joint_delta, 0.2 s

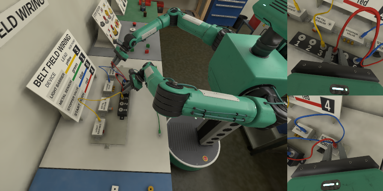R joints 90 50 -105 87 -91 31 3, 764 -257 915, 57 41 -71, 59 -81 0, 21. L joints 101 4 -119 95 -126 77 117, 658 -27 914, 69 18 -70, 25 -97 0, 21. Torso joints 604. Base. Camera 577 526 1591, -5 -61 -79, -100 -2 7

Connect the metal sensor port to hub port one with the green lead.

R503505500507499502502500 L506499500507505503504500 B500500500
